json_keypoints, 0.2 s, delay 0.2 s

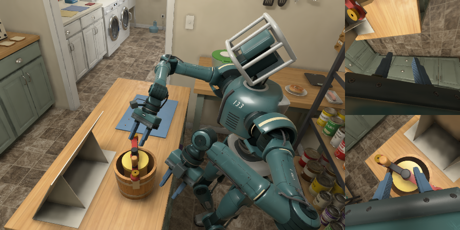R 530 77 1130, 45 39 -80, 64 -77 -2, 48. L 442 324 1138, 47 12 -87, -61 76 -23, 44. Base. Camera 553 764 1772, -18 -78 -60, -98 18 6
{"right": {"points": [476.5, 30.5, 1226.9, 508.9, 103.2, 1130.9, 552.0, 51.0, 1129.9]}, "left": {"points": [385.6, 309.7, 1242.5, 422.6, 348.1, 1130.3, 461.9, 299.3, 1144.9]}, "base": [0.0, 0.0, 0.000]}

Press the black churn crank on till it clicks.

{"right": {"points": [411.9, -9.9, 1254.5, 444.9, 61.6, 1157.9, 488.0, 9.5, 1157.6]}, "left": {"points": [385.6, 309.5, 1242.3, 422.6, 347.9, 1130.1, 461.9, 299.2, 1144.8]}, "base": [-0.1, 0.0, 0.000]}
